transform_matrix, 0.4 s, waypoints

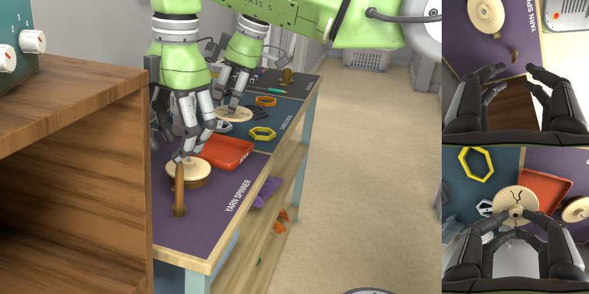R 518 -5 98, 24 9 -97, -36 93 0, 19, tips 18 -17 146, 18 18 146, -18 6 142, -18 -6 142. L 424 280 130, 0 0 -100, -100 9 0, 32, tips 19 24 147, 18 -24 147, -18 -23 147, -18 23 147. Camera 83 694 386, 48 -76 -43, -83 -55 5
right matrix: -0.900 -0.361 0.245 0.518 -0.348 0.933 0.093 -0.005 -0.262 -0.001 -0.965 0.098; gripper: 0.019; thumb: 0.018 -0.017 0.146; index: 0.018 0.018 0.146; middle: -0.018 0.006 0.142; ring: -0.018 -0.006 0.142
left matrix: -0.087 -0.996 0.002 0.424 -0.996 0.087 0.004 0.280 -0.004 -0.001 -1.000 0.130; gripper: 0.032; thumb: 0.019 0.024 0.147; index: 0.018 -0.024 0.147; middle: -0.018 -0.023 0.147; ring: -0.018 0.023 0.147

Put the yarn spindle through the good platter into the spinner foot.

right matrix: -0.900 -0.361 0.244 0.518 -0.348 0.933 0.093 -0.006 -0.262 -0.001 -0.965 0.098; gripper: 0.004; thumb: 0.018 -0.001 0.139; index: 0.018 -0.006 0.135; middle: -0.018 -0.005 0.137; ring: -0.018 0.005 0.137
left matrix: -0.088 -0.996 0.002 0.429 -0.996 0.088 0.004 0.283 -0.004 -0.001 -1.000 0.102; gripper: 0.020; thumb: 0.019 0.017 0.147; index: 0.018 -0.019 0.147; middle: -0.018 -0.018 0.147; ring: -0.018 0.017 0.147
